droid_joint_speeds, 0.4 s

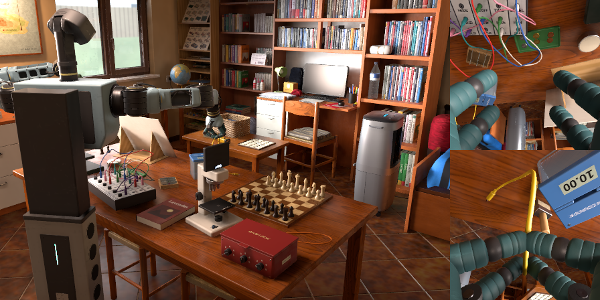R joints 88 53 -101 61 89 -59 -70, 633 -434 983, 33 -5 -94, 16 99 0, 0, tips 19 -4 110, 19 7 109, -19 6 129, -19 -7 129. L joints 104 63 -89 127 -87 73 113, 441 139 1147, 32 -30 -90, 68 73 0, 47, tips 19 32 131, 19 -32 131, -19 -32 131, -19 32 131. Torso joints 777. Base. Camera -1318 -753 1538, 94 13 -30, 14 -99 0

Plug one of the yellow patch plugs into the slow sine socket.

[0.43, 0.32, -0.01, 0.50, -0.26, 0.00, 0.23, 0.99, 0.000, 0.000, 0.000, 0.000, 0.000, 0.000, 0.000, 0.000, 0.000, 0.000, 0.000, 0.000, 0.00, 0.00, 0.00, 0.00, 0.00, 0.00, 0.00, 0.57, 0.000, 0.000, 0.000, 0.000, 0.000, 0.000, 0.000, 0.000, 0.000, 0.000, 0.000, 0.000, -0.001, 0.000, 0.000, 0.000]
